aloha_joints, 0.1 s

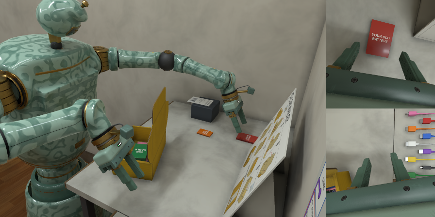R joints 112 54 -100 130 83 -89 101, 536 -202 896, 56 4 -83, 10 -100 2, 40. L joints 103 35 -97 54 106 -64 31, 760 318 839, 46 -7 -89, -13 -99 1, 80. Torso joints 199. Base. Camera 786 -617 1335, -35 83 -43, 92 39 1
[1.793, 0.611, -1.701, 0.940, 1.842, -1.117, 0.541, 0.73, 1.957, 0.950, -1.743, 2.265, 1.454, -1.554, 1.771, 0.37, 0.199, 0.000, 0.000, 0.000]

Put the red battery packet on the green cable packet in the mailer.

[1.726, 0.538, -1.663, 0.781, 1.860, -1.080, 0.412, 0.73, 1.957, 0.951, -1.743, 2.266, 1.454, -1.554, 1.771, 0.37, 0.199, 0.000, 0.000, 0.000]
